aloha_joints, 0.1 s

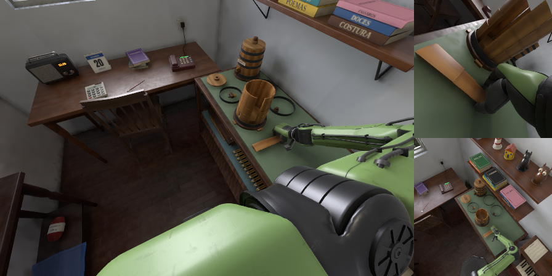R joints -50 83 93 -15 74, 343 -560 813, 0 -25 -97, 100 -1 1, 22, tips 14 20 125, 15 72 126, 7 44 68, -10 41 61. Torso joints 732. Base. Camera 114 -29 1473, 50 -22 -84, -41 -91 0
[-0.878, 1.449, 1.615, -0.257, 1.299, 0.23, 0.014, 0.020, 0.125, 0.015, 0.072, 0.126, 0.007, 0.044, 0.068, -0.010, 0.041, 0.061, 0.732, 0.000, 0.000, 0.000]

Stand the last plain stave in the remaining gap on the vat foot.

[-0.881, 1.456, 1.618, -0.259, 1.305, 0.08, 0.015, 0.027, 0.124, 0.016, 0.067, 0.125, 0.006, 0.044, 0.069, -0.010, 0.041, 0.061, 0.758, 0.000, 0.000, 0.000]
